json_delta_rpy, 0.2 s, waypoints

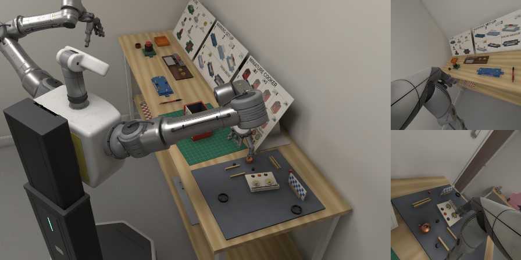R 495 -419 131, 0 1 -100, -27 -96 -1, 104, tips 9 -10 133, 25 112 135, 7 113 135, -11 44 71. L 465 380 378, 0 0 -100, -95 -32 0, 104, tips 9 10 133, 25 -112 135, 6 -113 135, -11 -113 131. Base. Camera -575 -926 1148, 64 44 -63, 59 -81 3

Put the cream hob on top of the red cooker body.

{"right": {"position": {"x": -9.6, "y": -50.0, "z": -20.0}, "rotation": {"roll": -0.6, "pitch": 0.1, "yaw": -12.3}, "thumb": {"thumb_x": 0.2, "thumb_y": -0.2, "thumb_z": 0.1}, "index": {"index_x": 0.2, "index_y": 0.5, "index_z": 0.3}, "middle": {"middle_x": 0.0, "middle_y": -0.1, "middle_z": -0.1}, "ring": {"ring_x": 0.0, "ring_y": 0.0, "ring_z": 0.1}}, "left": {"position": {"x": 0.0, "y": 0.0, "z": 0.3}}}
